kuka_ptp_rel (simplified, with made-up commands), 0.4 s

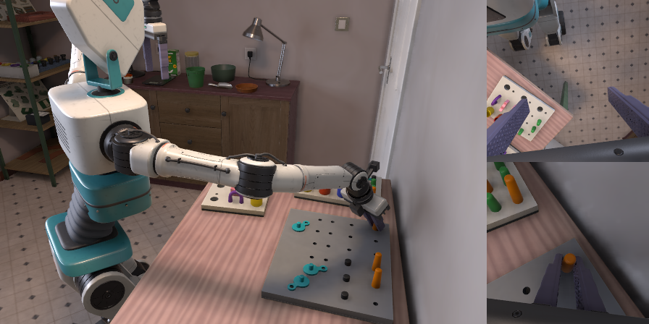R joints 87 56 -105 54 -78 40 -5, 677 -514 843, 57 1 -82, 2 -100 0, 19. L joints 159 42 -114 101 143 -107 56, 309 209 1214, 0 0 -100, 0 100 0, 128. Torso joints 319. Camera -212 -1112 1555, 50 74 -45, 83 -56 0

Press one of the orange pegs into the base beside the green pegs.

R: PTP_REL {A1 6.37, A2 1.80, A3 0.40, A4 3.35, A5 -2.75, A6 6.15, A7 2.74}
R: GRIP(0.0)
